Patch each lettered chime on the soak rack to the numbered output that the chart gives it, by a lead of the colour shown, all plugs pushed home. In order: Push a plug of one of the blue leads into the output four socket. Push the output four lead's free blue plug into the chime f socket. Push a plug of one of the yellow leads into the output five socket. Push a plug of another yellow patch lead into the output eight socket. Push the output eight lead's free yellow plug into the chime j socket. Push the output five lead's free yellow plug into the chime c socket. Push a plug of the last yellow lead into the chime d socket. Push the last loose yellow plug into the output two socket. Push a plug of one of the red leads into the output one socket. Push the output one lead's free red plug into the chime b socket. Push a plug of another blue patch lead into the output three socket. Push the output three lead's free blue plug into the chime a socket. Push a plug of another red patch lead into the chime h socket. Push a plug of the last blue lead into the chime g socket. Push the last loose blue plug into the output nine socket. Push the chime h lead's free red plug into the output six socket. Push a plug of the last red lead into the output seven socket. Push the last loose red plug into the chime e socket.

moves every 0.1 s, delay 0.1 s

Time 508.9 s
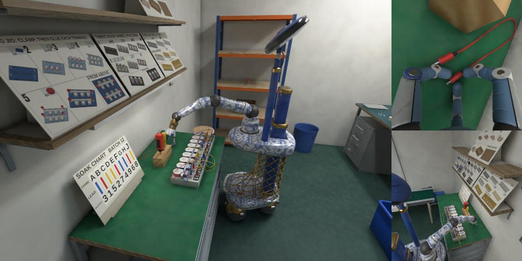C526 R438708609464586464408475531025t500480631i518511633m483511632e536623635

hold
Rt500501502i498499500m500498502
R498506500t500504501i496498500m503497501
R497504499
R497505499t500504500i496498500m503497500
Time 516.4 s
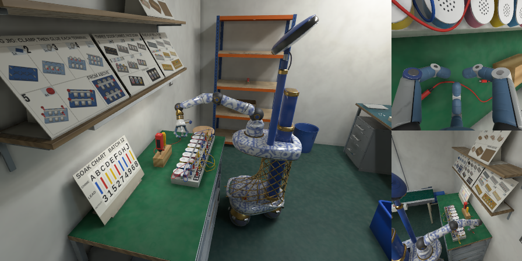C526 R472698621510586450423475441025t500479632i518510632m482510633e544621640

B491513502
hold
hold
hold
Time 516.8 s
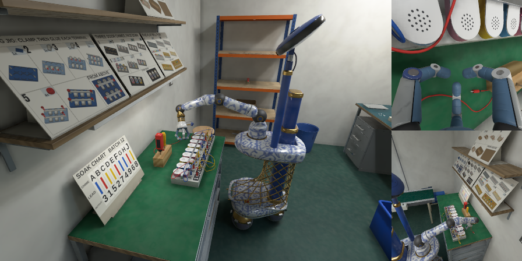C526 R474698615510586450423475441025t500479632i518510632m482510633e545621636

hold
hold
hold
R499496505505511495500
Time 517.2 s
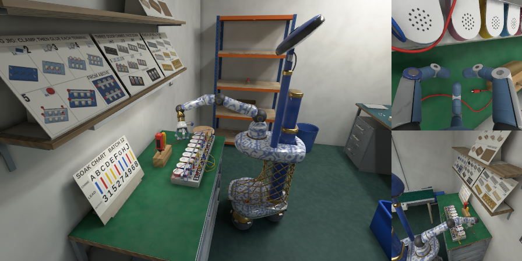C526 R474698615510586450423475441025t500479632i518510632m482510633e545621636

R497493510511522490500
R497492511514529488500
R498495509515532488500
R498495507515533489500
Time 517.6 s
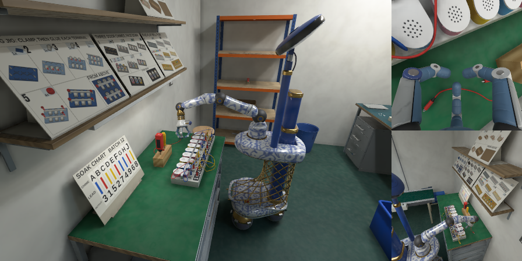C526 R473695619507592462404496472025t500479632i518510632m482510633e546617631

R498495506515534490500
R498495506515534492500
R499495506514534494500
R498495506514535496500
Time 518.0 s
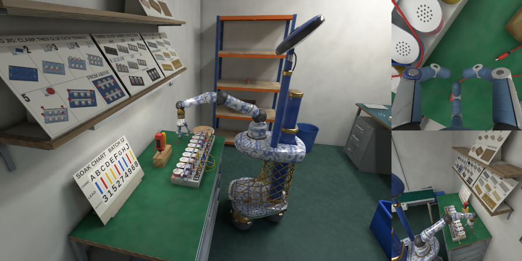C526 R472694623504598479403509521025t500479632i518510632m482510633e548613623

R498495506514536497500
R498496507513536498500
R498496507513536500500
R498495506513536502500
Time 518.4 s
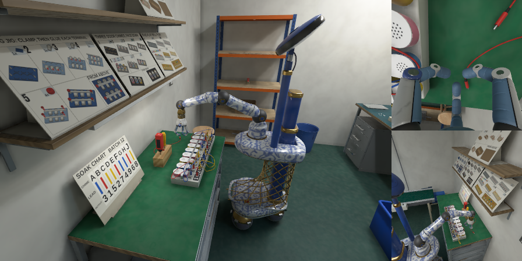C526 R471692626500600496426503568025t500479632i518510632m482510633e549611615

R498495506512536503500
R498495506512536505500e504502475
R498496507512536506500
R499496506512536508500
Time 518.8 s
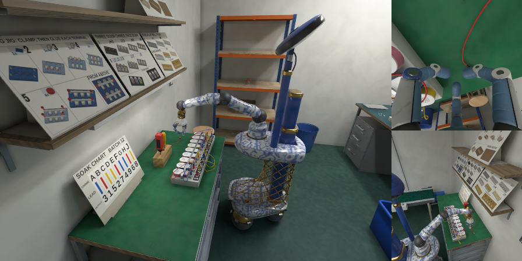C526 R470690629497599514470486594025t500479632i518510632m482510633e551612606

R499496507511535509500
R498496506510535511500
R498496506510534512500
R498496506510534514500
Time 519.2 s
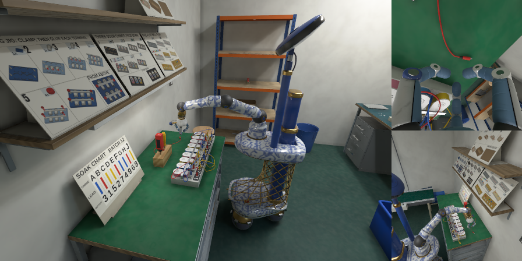C526 R469688632493595530522472593025t500479632i518510632m482510633e552614598

R498496507510533515500
R498497508510532516500
R498498509509530517500
R498504508506521513500
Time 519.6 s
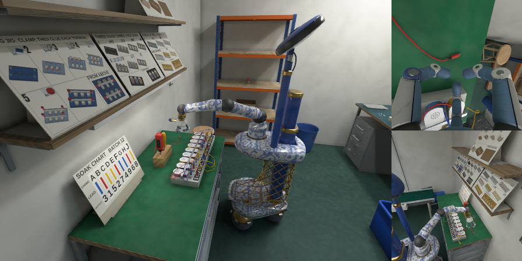C526 R468687636490588546567472568025t500479632i518510632m482510633e553619590

R498510507504512507500
R498509505502505503500
R499505503
hold
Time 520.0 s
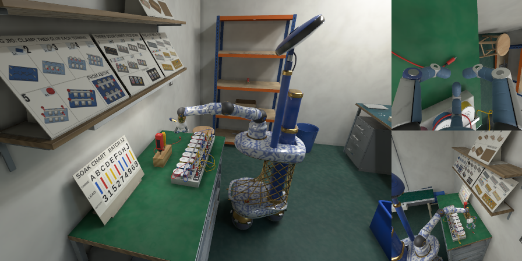C526 R467690638489586550576474559025t500479632i518510632m482510633e552622588

hold
hold
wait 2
R498512503t500502500i498499500m503499500
R496523505t500501500i498499499m502499499
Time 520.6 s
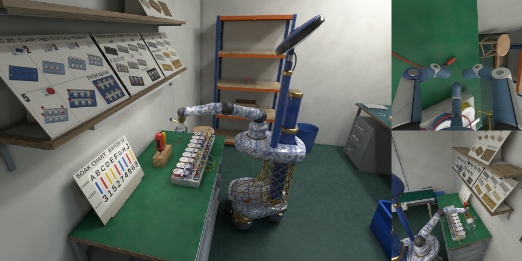C526 R467690638489586550576474560025t500479632i518510632m482510633e552623588

R496529507t500503498i495497497m505497497
R496528507t500499500i500499500m501500500
R498524504t500502499i497498499m503498498
R498520502t500501501i501501502m499501501
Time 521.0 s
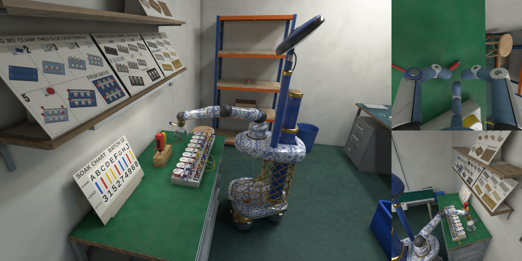C526 R466702641490586551576474559019t500481632i515508631m485509632e549630590

R500514501t500501500i499500500m501499500
R500511501t500503499i496498498m504498498
R500509500t500500501i501501501m499501501
R500509500t500500501i502501501
